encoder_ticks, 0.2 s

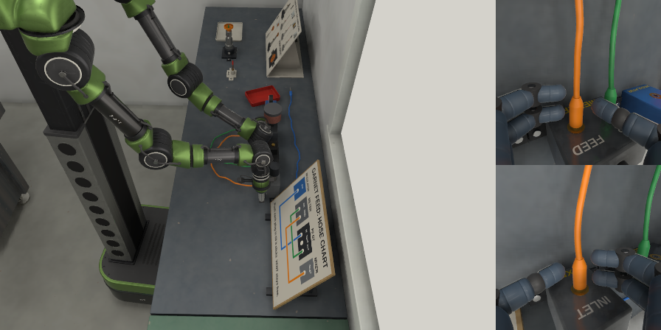R joints -16 19 64 -12 -82 -82, 556 -39 33, -4 47 -88, -17 86 47, 25, tips 0 -22 129, 12 20 131, -12 21 131. L joints -19 22 47 -61 -102 -64, 522 234 35, -7 48 -88, -3 88 48, 25, tips 0 22 129, 12 -20 130, -12 -21 130. Torso joints 796. Base. Camera 613 -979 1236, -7 65 -75, 99 12 1
1863,2259,2780,1912,1117,1119,25,0,-22,129,12,20,131,-12,21,131,1833,2298,2588,1349,885,1315,25,0,22,129,12,-20,130,-12,-21,130,796,0,0,2048

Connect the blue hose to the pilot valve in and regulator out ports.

1864,2252,2797,1912,1107,1116,24,0,-22,129,12,20,131,-12,21,130,1831,2288,2611,1348,876,1303,24,0,22,129,12,-20,130,-12,-20,131,796,0,0,2048
